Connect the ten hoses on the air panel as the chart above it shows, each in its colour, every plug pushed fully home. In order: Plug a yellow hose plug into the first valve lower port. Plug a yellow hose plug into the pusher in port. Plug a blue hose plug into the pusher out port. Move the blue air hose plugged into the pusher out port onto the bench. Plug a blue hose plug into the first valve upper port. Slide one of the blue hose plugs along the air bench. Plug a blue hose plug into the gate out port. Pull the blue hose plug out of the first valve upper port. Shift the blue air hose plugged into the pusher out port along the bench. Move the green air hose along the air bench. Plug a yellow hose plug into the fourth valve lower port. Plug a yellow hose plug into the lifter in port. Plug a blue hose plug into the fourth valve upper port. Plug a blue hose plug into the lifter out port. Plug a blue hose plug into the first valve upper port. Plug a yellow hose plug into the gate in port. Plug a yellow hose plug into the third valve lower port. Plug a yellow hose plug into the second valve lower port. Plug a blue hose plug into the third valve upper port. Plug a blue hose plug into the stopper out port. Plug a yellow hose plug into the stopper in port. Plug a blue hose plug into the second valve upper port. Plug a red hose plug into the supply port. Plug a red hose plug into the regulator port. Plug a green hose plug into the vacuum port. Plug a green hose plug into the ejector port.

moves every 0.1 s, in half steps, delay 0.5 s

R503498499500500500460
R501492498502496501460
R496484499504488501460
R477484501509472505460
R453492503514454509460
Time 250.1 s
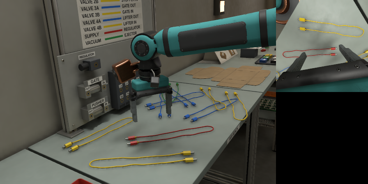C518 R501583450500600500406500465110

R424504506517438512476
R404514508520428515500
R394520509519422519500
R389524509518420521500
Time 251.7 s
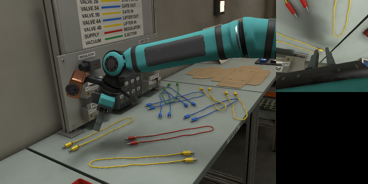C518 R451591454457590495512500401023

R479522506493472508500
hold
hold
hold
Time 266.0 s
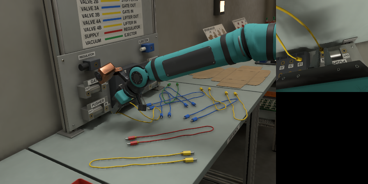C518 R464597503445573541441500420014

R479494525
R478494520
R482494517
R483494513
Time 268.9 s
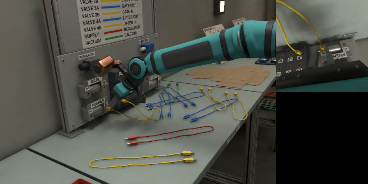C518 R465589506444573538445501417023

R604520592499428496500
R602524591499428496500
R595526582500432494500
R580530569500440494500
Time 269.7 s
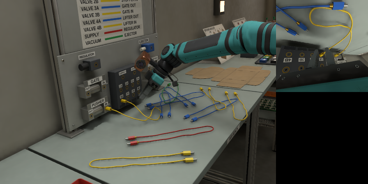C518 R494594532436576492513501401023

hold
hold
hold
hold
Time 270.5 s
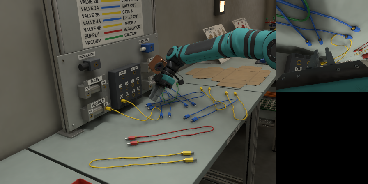C518 R504601541444578473544500410023

R501522498
R501536498
R501544496501500498500
R501540496
R501532496
R501518498
R503506499500500500477
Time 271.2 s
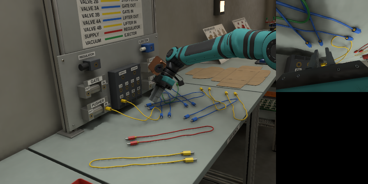C518 R504603541444578473544500410023

hold
hold
hold
hold
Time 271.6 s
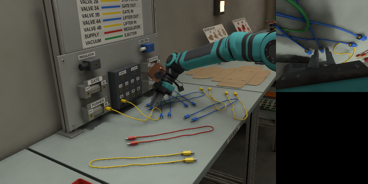C518 R504610541445579473544500410023

R501484498
R501466498500502500500
R501430498500508500500
R496400494502518501500
R477382473501530503500
R455384447501540503500
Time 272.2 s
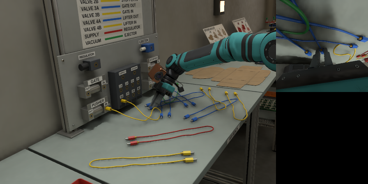C518 R504611541445579473544500410014

R431394422501546503500
R419410408501548503500
R412428399501550503500
R407444393499550504500
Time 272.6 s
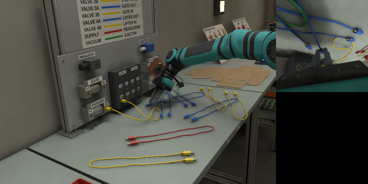C518 R504602541444579475540499408014

R405468388501550504500
R405490388501550503500
R405516388501550503500
R407536389501550503500
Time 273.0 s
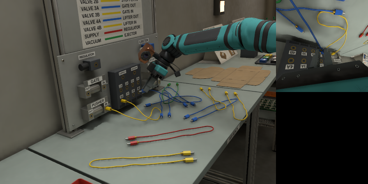C518 R494584530439579490517500401014

R408550391501548503500
R411558394501546503500
R415560406501544503500
R425560422501540504500
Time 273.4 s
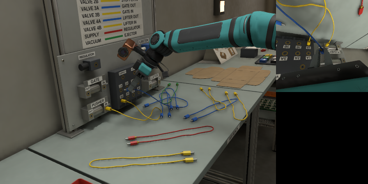C518 R479578513438578507488500401014

R444554452501532503500
R463542479501522503500
R484522499
R495510503
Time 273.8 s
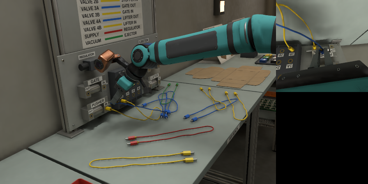C518 R461587493443578527458500409014

R500500500
hold
hold
hold
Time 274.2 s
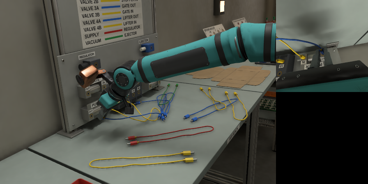C518 R452595485448577537443501418014

hold
R494496511498502499500
R484494522
R475496530
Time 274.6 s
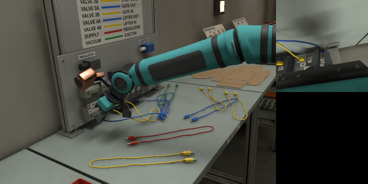C518 R451597485448577538441500419014

R474496527499502502500
R478496520
R482494517
R485494514
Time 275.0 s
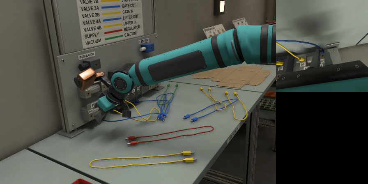C518 R451597485448577538441500419014

R485496514
R485496512
R485496512
hold
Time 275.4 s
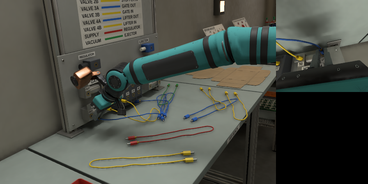C518 R446597490449577538440499420014

hold
R496496505
R499496502
hold
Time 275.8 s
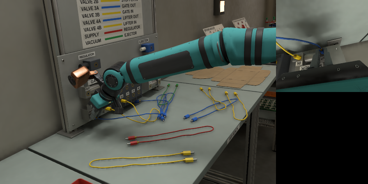C518 R444596492449578537440499420014

hold
hold
hold
R499496502501500503515
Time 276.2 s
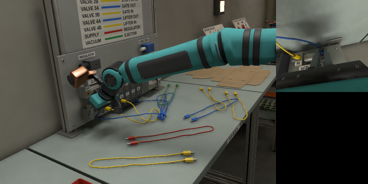C518 R444596492450578537440499420014

R499496502501500503508
R502496501
R508484494502500501500
R518470491
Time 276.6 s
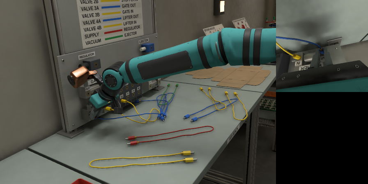C518 R444596492449578537440499420014

R541458497504496501500
R571454509504490501500
R602466534503486503500
R624484558501482503500
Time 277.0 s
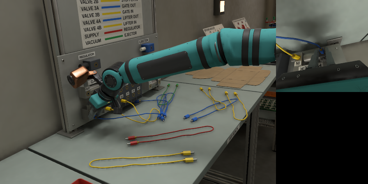C518 R443597493449577537440499420022

R635502575501480503500
R637510584501478503500
R632512591503478505500
R624512601503478505500
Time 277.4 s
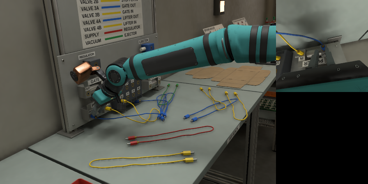C518 R448592492448577538442500419022

R614512614503478503500
R599512626503478503500
R583512637501478503500
R570512644501478504500
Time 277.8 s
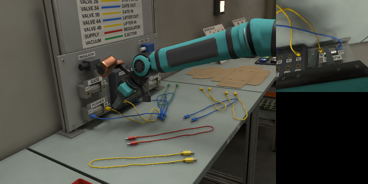C518 R472591505442575531453500412022

R562512647501478504500
R558512648503478505500
R557512650503478503500
R552518646503478503500
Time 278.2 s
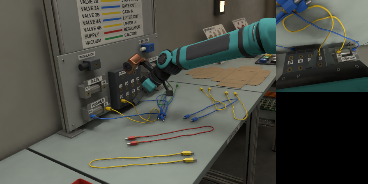C518 R488593521437573525463500407022

R528536617501482503500
R499556578501488503500
R477560539
R470552515501498503500
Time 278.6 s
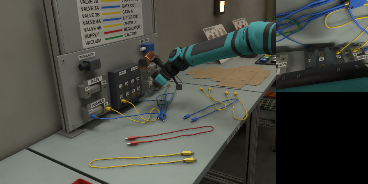C518 R499595546432571517476500403022

R473538506
R478532501
R485520499500500500500
R494508500500500500478
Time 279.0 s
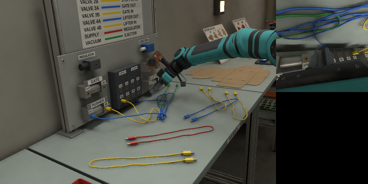C518 R505601567429570509487500401022

hold
hold
hold
hold
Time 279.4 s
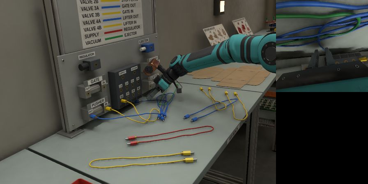C518 R499610569429570509488500401022

hold
hold
R503486492501498498500
R506478483499496496500
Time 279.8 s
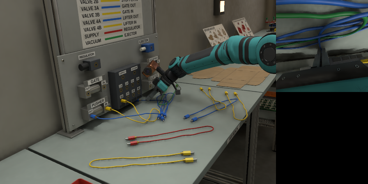C518 R499611569429570509488500401003

R514472458499486496500
R523478432499476497500
R528484410500468500500
R531492401500464500500
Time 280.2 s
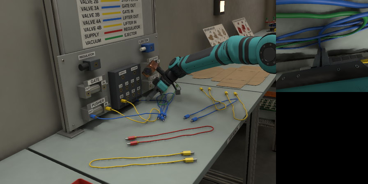C518 R499611569429570509488500401003

R531498401500464500500
R528506410498466499500
R522514436498476499500
R513522462498486499500
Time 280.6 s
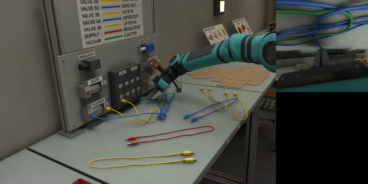C518 R500608564430571504494500400003

hold
R502510494500498500520
hold
hold
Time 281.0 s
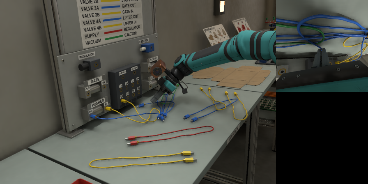C518 R505607548430571491514501401003

hold
R502496501
R500494506
R498488512
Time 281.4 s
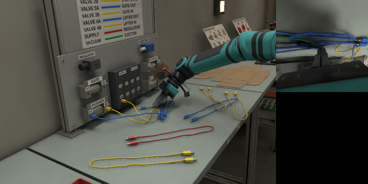C518 R507610544431571486520500402006

R496474518
R496458518
R497448514
R498448506
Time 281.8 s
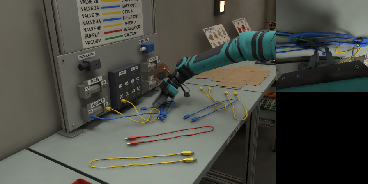C518 R507610544431571486520500402023

R499462502
R501476498
hold
hold
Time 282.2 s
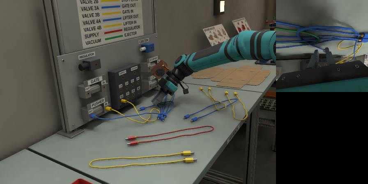C518 R506605547431571486520500402023

hold
R501488498498500499500
R496482494
R477476482499500496500
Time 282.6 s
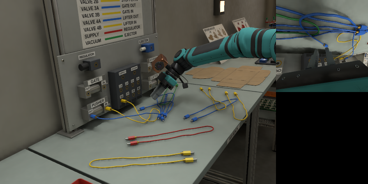C518 R505601547431571486520500402023

R458478469502500494500
R443490462503498492500
R440504465503498492500
R454516478
R471520492501500496500
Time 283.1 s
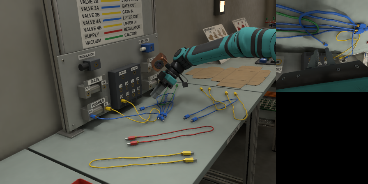C518 R505599547431571486520499402023

hold
hold
R501498498500500500500
hold
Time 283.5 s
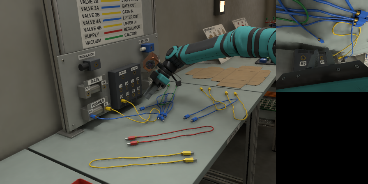C518 R496598542435574486520500402023

hold
hold
hold
R501500498500492500500
R501506498500484500500
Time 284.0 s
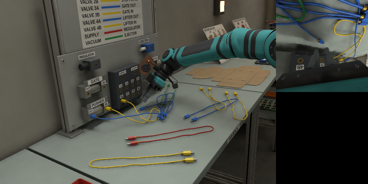C518 R493601541436575486520500402023

R499516497500466500500
R497522497500452500500
R495532496500448500500
R496536499500454500500
R499536497500470500500
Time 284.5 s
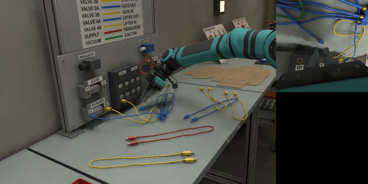C518 R493601541436575485522500403023

R501530498500484500500
R501518496
R501508496500498500477
hold
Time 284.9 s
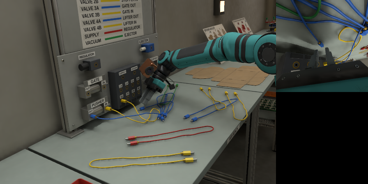C518 R492605541442575470546500411023

hold
hold
R502496501
R503484499500502500500
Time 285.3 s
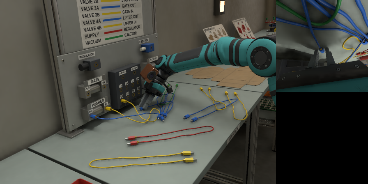C518 R492610541445575464554500416023

R505466497500506500500
R514434490500524500500
R523408482500544500500
R518396470500564500500
R507400460502576501500
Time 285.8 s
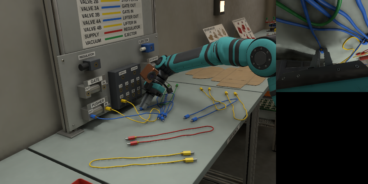C518 R492610541445575464555500416014

R484414453502582501500
R465424446502586501500
R449436443501586503500
R441446442501586503500
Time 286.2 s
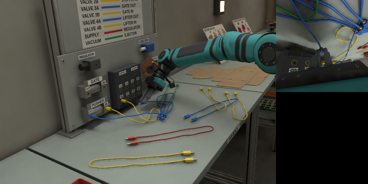C518 R494600539441576473541499409014

R444466452502582501500
R450484466502574501500
R463506484504558501500
R476516496504540501500
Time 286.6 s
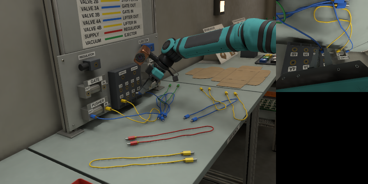C518 R491586531435576502496499400014

R489514501
hold
R500500500500502500500
hold
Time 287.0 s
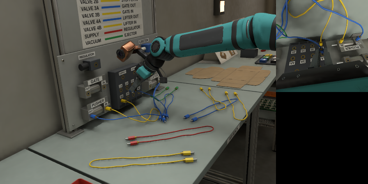C518 R482582524443576531452499412014

hold
hold
hold
hold
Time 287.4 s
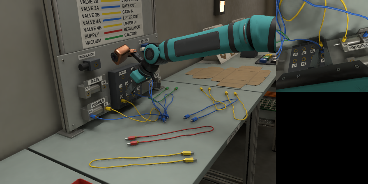C518 R480584524447575539441500419014

hold
R494494511499500502500
R485492520
R478492528
R477494526
